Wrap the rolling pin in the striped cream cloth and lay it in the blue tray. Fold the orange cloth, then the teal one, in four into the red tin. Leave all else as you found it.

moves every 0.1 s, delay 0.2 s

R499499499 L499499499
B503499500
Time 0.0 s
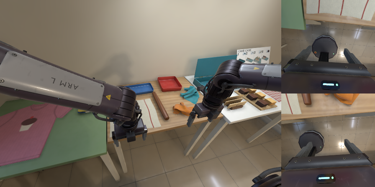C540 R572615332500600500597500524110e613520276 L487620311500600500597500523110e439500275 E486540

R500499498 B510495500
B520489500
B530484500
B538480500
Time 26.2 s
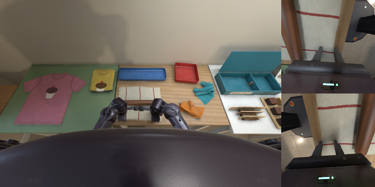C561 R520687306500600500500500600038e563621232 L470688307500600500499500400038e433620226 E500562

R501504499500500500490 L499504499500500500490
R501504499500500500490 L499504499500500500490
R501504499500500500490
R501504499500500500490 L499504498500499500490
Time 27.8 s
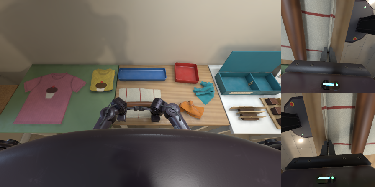C561 R520687306499600500500500600002e563621232 L470687307500600500499500400006e434620226 E500562

R501492498 L500492499
R500488499 L500487499
R500487498 L500487498
R500492498 L500492499
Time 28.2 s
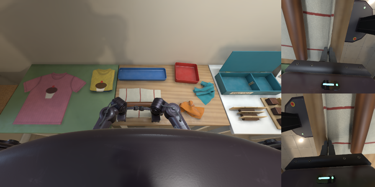C561 R520684305500600500500500600002e561620229 L470684306500600500499500400006e434619224 E500562

R500497499
hold
hold
L500499499
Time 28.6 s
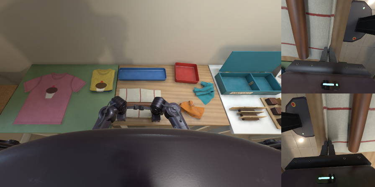C561 R520682305500600500501500600002e560620229 L470683306500600500499500400006e435619224 E500562

hold
hold
hold
hold
R500493509 L500495508
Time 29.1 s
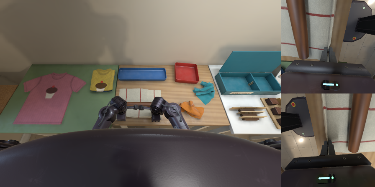C561 R520682305500600500500500600002e560620229 L470682306500600500499500400006e435619224 E500562

R500485519 L500488517
R500479524 L500482521
R501477525 L500480522
R501480528 L501481524
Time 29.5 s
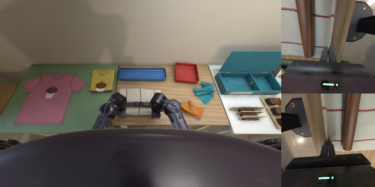C561 R520677312500600500500500600002e553621232 L470678313500600500499500400006e439621228 E500562

R500487531 L500486526
R500498532 L500495528
R501507529501500499500 L500504528
R501513521 L500510522
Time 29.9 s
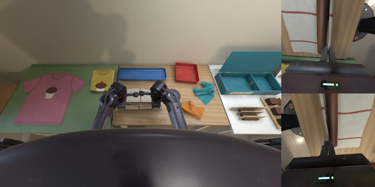C561 R520672326500600500500500600002e546621244 L470672324500600500499500400006e444622239 E500562

R501513512 L501512513
R500508504 L500507505
L500502500
R500499499
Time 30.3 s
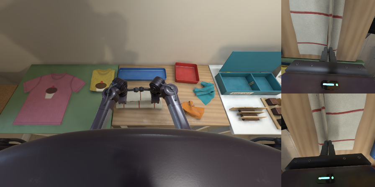C561 R520677332501600500500500600002e549621250 L470677331500600500499500400006e444622244 E500562

hold
hold
hold
hold
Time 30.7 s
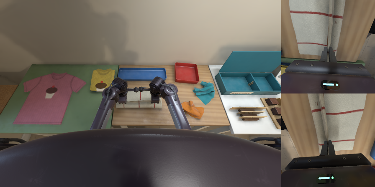C561 R520677332500600501500499600002e550621250 L470677331500600500499500400006e444622245 E500562

L501499499
R500500500
R500500500
hold
hold
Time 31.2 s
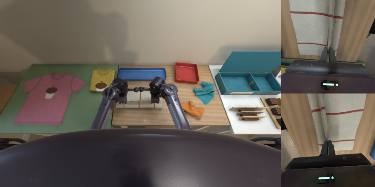C561 R520677333500600501500499600002e550621251 L470677331500600500499500400006e444622245 E500562

R500499499500500500518 L500499499500500500514
hold
hold
hold
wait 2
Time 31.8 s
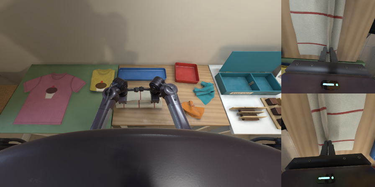C561 R520677333500600500500500600010e549621251 L470677331500600500499500400020e444622245 E500562

hold
hold
R501493499 L500493499
R501481500 L500481500
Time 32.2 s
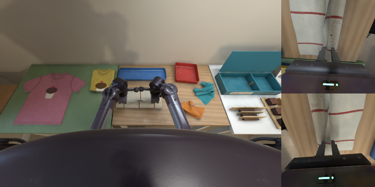C561 R520677333500600500500500600020e549621251 L470677331500600500499500400020e444622245 E500562

R500479509502500500500 L500479510502500500500
R499487525504500500500 L500488527505500500500
R500498538506500500500 L500498540506500500500
R500505542507500500500 L500505544507500500500
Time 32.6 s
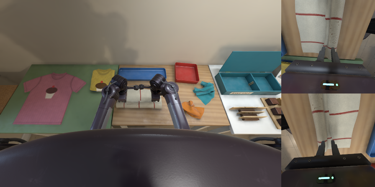C561 R520670336500600503501497600020e547620255 L470670335501600502499502400020e445621250 E500562

R501507537506500500500 L500506539507500500500
R501504528505500500500 L501504529505500500500
R501501516504500501500 L500502516504500500500
R500500505 L499500505
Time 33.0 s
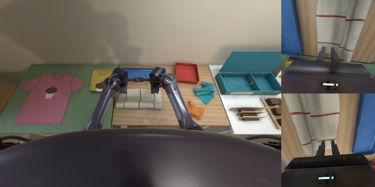C562 R520672353501599511500489599020e553617266 L470672352500599511499511401020e443619260 E500562

R500499499501500500500
R500499499
L501500499
R500506499498500500518 L501506501497500500518
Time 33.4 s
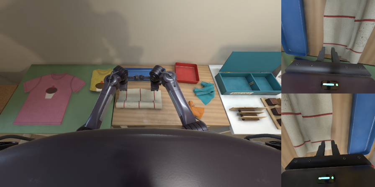C561 R520672356500599514500486599020e554617267 L470672356500599514499514401020e443619262 E500562

R500517498494500500500 L500517502493500500500
R500524498492500500500 L500524502492500500500
R500524498492500500500 L500525502492500500500
R500522498494500500500 L500522501494500500500
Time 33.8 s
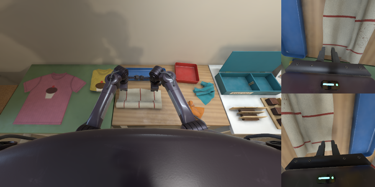C561 R520678356500600508500492600033e552616271 L470678357500600507499507400020e445617267 E500562

R500519498 L500518500
R500512498 L500512498
R501504498500500500500
hold
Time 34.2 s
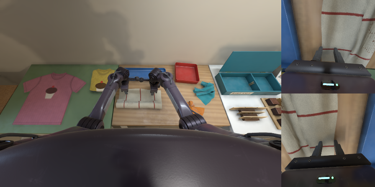C561 R520687355500600501500499600038e552614275 L470687357500600500499500400038e446615272 E500562

hold
R501503498500500500490 L499503499499500500490
R501503498500500500490 L498503499500500500490
R501503498500500500490 L498502499500500500490
